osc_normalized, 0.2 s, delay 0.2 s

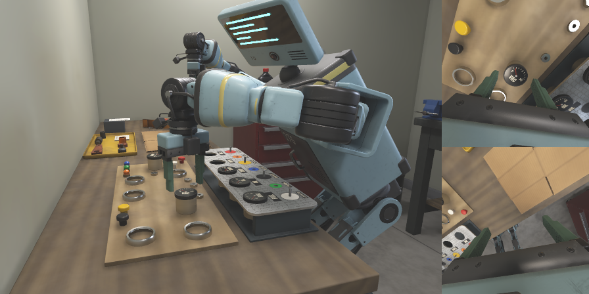R 447 -324 1077, 0 0 -100, -22 -98 0, 110. L 523 330 902, 0 0 -100, -88 -47 0, 70. Base. Camera 544 1014 1152, -15 -96 -24, -99 15 0

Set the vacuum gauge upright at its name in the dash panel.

[0.000, 0.000, 0.000, 0.000, 0.000, 0.000, -1.00, -0.003, 0.001, -0.022, 0.000, 0.000, 0.000, -0.27, 0.000, 0.000, 0.000]
